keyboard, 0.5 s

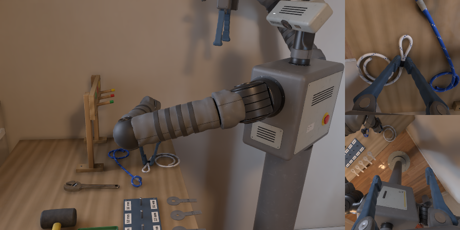R 201 167 1233, 0 100 0, 37 0 93, 124. L -78 688 1176, 0 100 0, -99 0 15, 11. Camera 704, 1 37 93, 100 -4 0

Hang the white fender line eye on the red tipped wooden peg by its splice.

L> a17 r58 w20 k4 e11 j12 x5
